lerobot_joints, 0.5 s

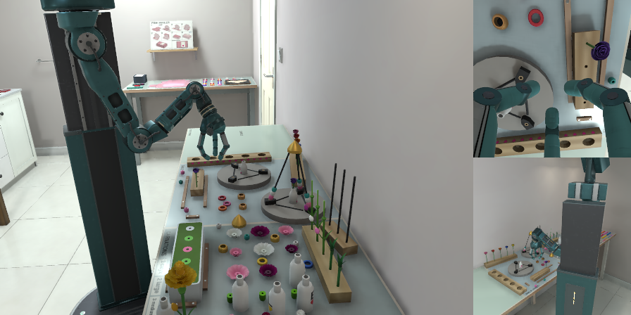R joints -94 13 114 -35 -103 -134, 114 379 136, 0 0 -100, -84 -54 0, 36, tips 0 -26 152, 22 13 152, -23 13 152. Torso joints 724. Base. Camera 1307 -66 620, -85 38 -36, 42 91 -3
{"j1.pos": -94.3, "j2.pos": 13.3, "j3.pos": 114.4, "j4.pos": -35.4, "j5.pos": -103.1, "j6.pos": -134.3, "grip.pos": 24, "thumb_x.pos": 0.0, "thumb_y.pos": -26.1, "thumb_z.pos": 152.4, "index_x.pos": 22.5, "index_y.pos": 13.0, "index_z.pos": 152.4, "middle_x.pos": -22.7, "middle_y.pos": 13.1, "middle_z.pos": 152.2, "t1.pos": 723.8, "forward.pos": 0.0, "left.pos": 0.0, "turn_left.pos": 0.0}

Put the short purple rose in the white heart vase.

{"j1.pos": -90.8, "j2.pos": 0.8, "j3.pos": 132.9, "j4.pos": -29.8, "j5.pos": -103.3, "j6.pos": -146.1, "grip.pos": 24, "thumb_x.pos": 0.0, "thumb_y.pos": -26.6, "thumb_z.pos": 152.4, "index_x.pos": 22.7, "index_y.pos": 12.8, "index_z.pos": 152.4, "middle_x.pos": -23.2, "middle_y.pos": 13.3, "middle_z.pos": 152.3, "t1.pos": 723.9, "forward.pos": 0.0, "left.pos": 0.0, "turn_left.pos": 0.0}
